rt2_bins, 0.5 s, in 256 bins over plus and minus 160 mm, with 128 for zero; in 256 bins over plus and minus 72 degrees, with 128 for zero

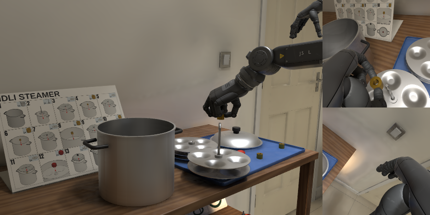R 434 41 460, 0 0 -100, 100 0 0, 96, tips 15 -12 123, 21 106 124, 4 106 125, -13 107 122, -28 104 102. L 384 627 193, 24 -24 -94, -70 -71 0, 9, tips 18 -30 106, 18 -63 108, 6 -45 63, -10 -43 56, -22 -42 51. Base. Camera -234 1372 403, 76 -63 -18, -64 -77 0

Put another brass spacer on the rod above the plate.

0 128 128 128 128 128 128 0 128 128 128 128 128 128 128 128 128 128 128 128 128 128 128 135 122 112 128 128 128 255 128 128 128 128 128 128 128 128 128 128 128 128 128 128 128 128 128 128
